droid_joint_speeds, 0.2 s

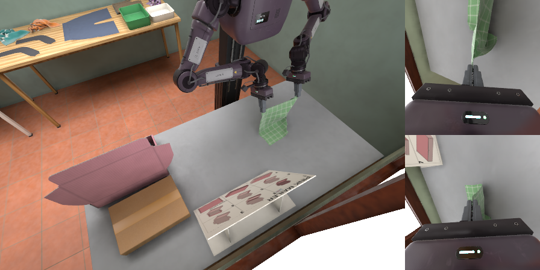R joints 20 41 -87 127 51 -84 -53, 329 -75 167, 45 1 -89, -89 -1 -45, 2. L joints -14 51 -44 135 7 -73 148, 326 154 167, 45 1 -89, -89 -2 -45, 2. Torso joints 871. Base. Camera 774 -606 885, -52 22 -83, 45 89 -4

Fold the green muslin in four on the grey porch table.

[-0.81, -0.13, 0.58, -0.12, -0.08, 0.13, -0.37, 0.97, -0.60, -0.36, 0.47, -0.13, -0.27, 0.05, -0.19, 1.00, 0.000, 0.000, 0.000, 0.00]
